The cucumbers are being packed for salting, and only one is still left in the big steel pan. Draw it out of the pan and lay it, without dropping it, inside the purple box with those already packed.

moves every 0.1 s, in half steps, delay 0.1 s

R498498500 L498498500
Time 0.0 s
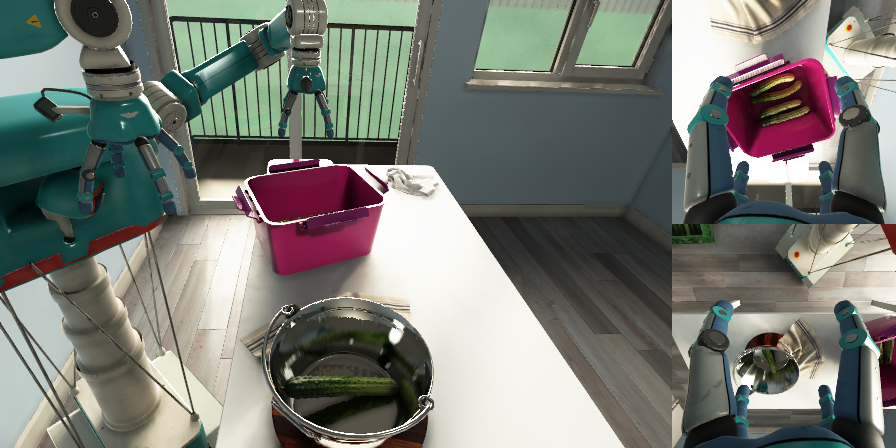C533 R435567367499600500565501576126t500427623i572500623m500572623r428500623e369525339 L485571460501600500436500423126t500573623i573500623m500427623r427500623e451541521

L500498500
L504494496500502498500
L512490488498506496500
L521488477498512494500
L531486467498516492500
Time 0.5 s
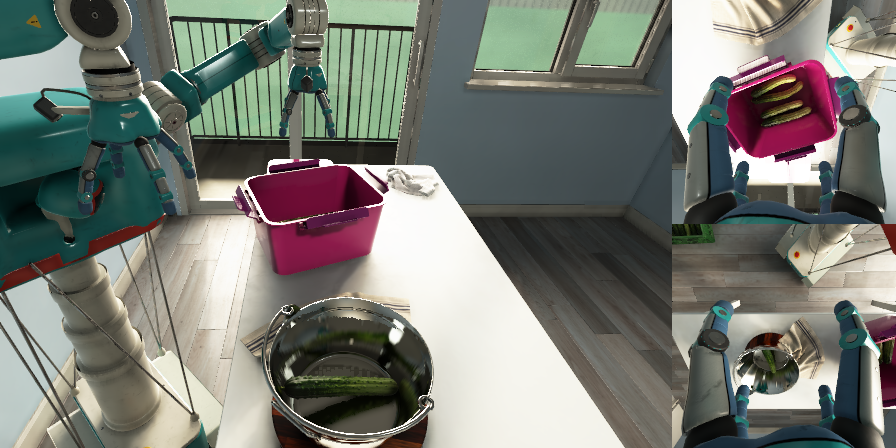C533 R435567367499600500565501576126t500427623i572500623m500572623r428500623e369525339 L486570459502600499434501425126t500573623i573500623m500427623r427500623e452539519

L538484455498522490500e515472461
L546486440496528488500e520472451
R500496502 L551492424496532488500e526472439
L553496408496538486500e530474429
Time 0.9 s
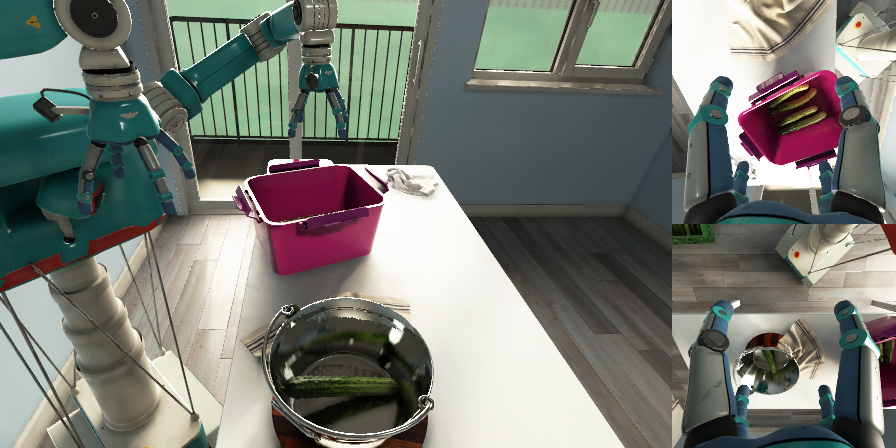C533 R435567367499600500565501576126t500427623i572500623m500572623r428500623e369525339 L495568449508600496423504436126t500573623i573500623m500427623r427500623e455533511

L552508394496544486500e535484419
L552520380494548486500e539496411
L548536370492552488500e541510405
L539550363490554490500e541524403
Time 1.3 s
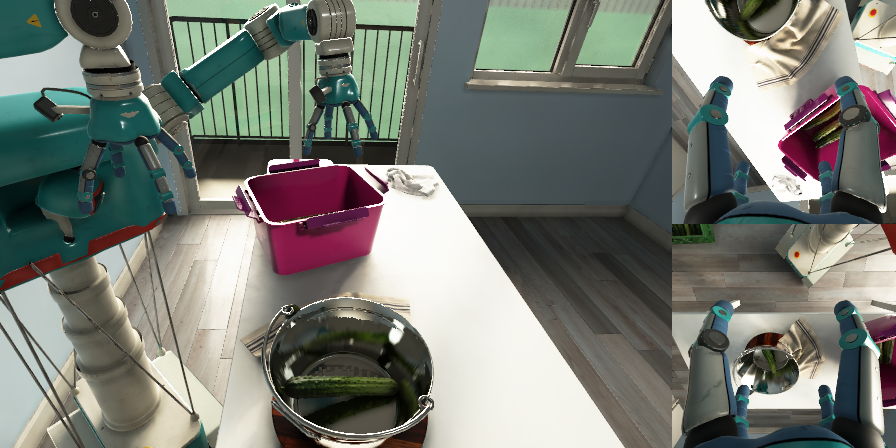C533 R435567367499600500565501576126t500427623i572500623m500572623r428500623e369525340 L507569427515598490408511463126t500573623i573500623m500427623r427500623e462529494

L529566359488554492500e541540403
L519578361486552492500e539554407
L512588370484548495500e535564413
L502592380482544497500e527570425
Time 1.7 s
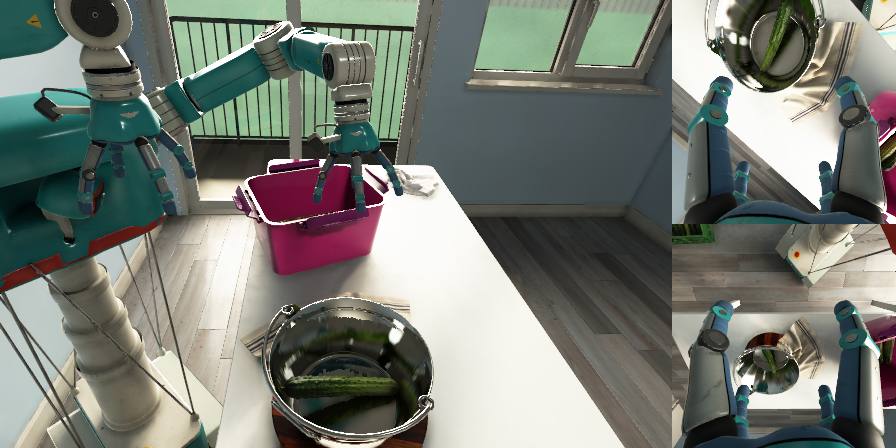C533 R435567367499600500565501576126t500427623i572500623m500572623r428500623e369525340 L514584396514596476401515500126t500573623i573500623m500427623r427500623e471537472

L494592392482540499500e522574431
L489588408482534499500e516572441
L487582424484526501500e510570452
L486572440486520500500e507564462
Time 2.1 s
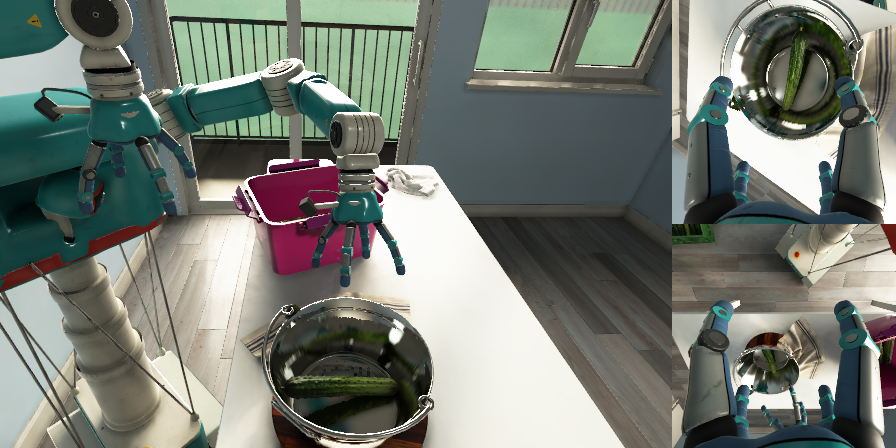C533 R435567367499600500565501576126t500427623i572500623m500572623r428500623e369525340 L513604372506592462406518528126t500573623i573500623m500427623r427500623e475552457

L486556454488516500500
L487538468492512500500
L491520484494506500500
L496508496
